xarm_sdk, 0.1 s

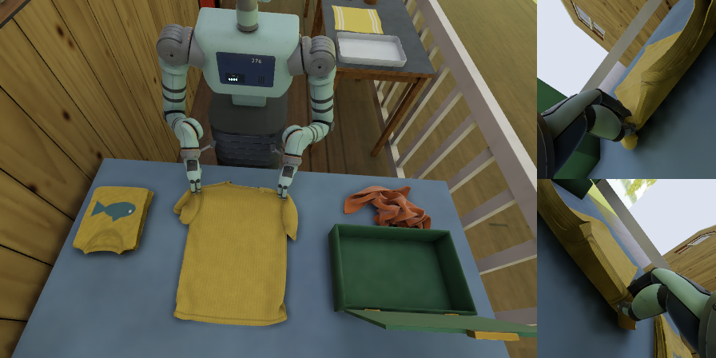R 418 -146 869, 26 0 -97, 95 18 25, 0, tips 12 38 102, 17 46 105, 3 46 104. L 415 153 869, 26 0 -97, -95 17 -25, 0, tips 12 -37 103, 17 -47 105, 4 -47 104. Base. Camera 875 85 1697, -53 2 -85, -5 100 5
right.set_servo_cartesian([418.5, -145.6, 869.4, 165.4, 2.9, 100.2])
right.set_gripper_position(0)
right.move_thumb(12.4, 37.5, 102.3)
right.move_index(17.4, 46.5, 104.9)
right.move_middle(3.3, 45.9, 104.1)
left.set_servo_cartesian([415.3, 153.3, 868.6, -165.4, 2.5, -99.3])
left.set_gripper_position(0)
left.move_thumb(12.2, -36.5, 103.1)
left.move_index(17.4, -47.2, 104.6)
left.move_middle(3.9, -47.0, 104.3)
base.move(0.0, 0.0, 0.0)

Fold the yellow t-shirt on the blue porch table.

right.set_servo_cartesian([391.8, -146.0, 853.9, 168.0, 2.3, 100.3])
right.move_thumb(14.8, 49.9, 96.8)
right.move_index(17.1, 34.7, 100.0)
right.move_middle(3.9, 43.0, 102.8)
left.set_servo_cartesian([388.5, 153.5, 853.5, -167.7, 1.9, -99.4])
left.move_thumb(14.5, -50.4, 96.9)
left.move_index(16.6, -37.6, 100.3)
left.move_middle(3.7, -43.4, 102.7)
base.move(0.0, -0.1, 0.0)
